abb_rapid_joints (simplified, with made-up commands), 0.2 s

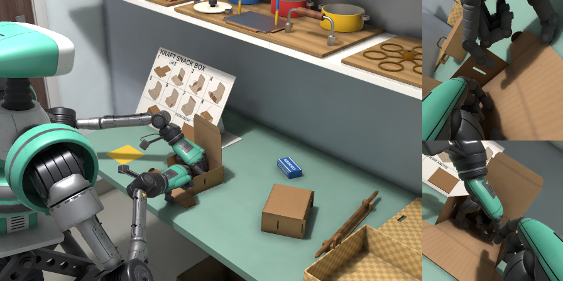R joints 19 39 -47 128 -13 -53 60, 471 -41 31, 44 24 -86, 86 17 49, 46, tips 16 3 119, 15 86 119, 6 44 75, -10 40 67, -22 39 60. L joints 54 27 -52 86 67 -58 -44, 560 16 -1, 23 -3 -97, -19 98 -8, 20, tips 16 -22 105, 17 -71 108, 6 -43 74, -10 -40 66, -22 -39 59. Torso joints 219. Base. Camera -254 -1245 984, 50 72 -49, 82 -57 0
T_ROB_R: MoveAbsJ [19.3,39.1,-47.1,127.6,-13.1,-52.8,60.2], v10, fine, tool0;
T_ROB_R: g_MoveTo 46.5;
T_ROB_R: Set_thumb [15.8,3.4,118.7];
T_ROB_R: Set_index [15.0,86.2,119.4];
T_ROB_R: Set_middle [6.3,43.6,74.6];
T_ROB_R: Set_ring [-9.7,40.1,66.6];
T_ROB_R: Set_little [-21.5,39.1,60.0];
T_ROB_L: MoveAbsJ [53.5,27.2,-52.1,86.5,67.0,-58.0,-44.0], v10, fine, tool0;
T_ROB_L: g_MoveTo 19.6;
T_ROB_L: Set_thumb [16.2,-22.5,105.4];
T_ROB_L: Set_index [16.8,-70.9,107.5];
T_ROB_L: Set_middle [6.4,-43.2,74.1];
T_ROB_L: Set_ring [-9.6,-39.9,66.0];
T_ROB_L: Set_little [-21.7,-39.3,59.4];
Set_torso [219.2];
Set_base [0.0,0.0,0.0];

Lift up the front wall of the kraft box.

T_ROB_R: MoveAbsJ [19.0,39.1,-46.4,128.2,-15.5,-51.4,60.9], v50, fine, tool0;
T_ROB_R: g_MoveTo 32.0;
T_ROB_R: Set_thumb [14.8,7.4,118.6];
T_ROB_R: Set_index [15.0,86.1,119.4];
T_ROB_R: Set_middle [6.3,43.6,74.7];
T_ROB_R: Set_ring [-9.8,40.1,66.6];
T_ROB_R: Set_little [-21.4,39.1,60.1];
T_ROB_L: MoveAbsJ [52.2,26.9,-52.2,84.7,67.8,-56.1,-46.2], v60, fine, tool0;
T_ROB_L: g_MoveTo 24.3;
T_ROB_L: Set_thumb [21.1,-17.5,110.5];
T_ROB_L: Set_index [16.9,-71.5,108.0];
T_ROB_L: Set_middle [6.4,-43.6,73.6];
T_ROB_L: Set_ring [-9.6,-39.9,66.1];
T_ROB_L: Set_little [-21.5,-39.4,59.4];
Set_torso [218.3];
Set_base [0.1,0.0,0.0];
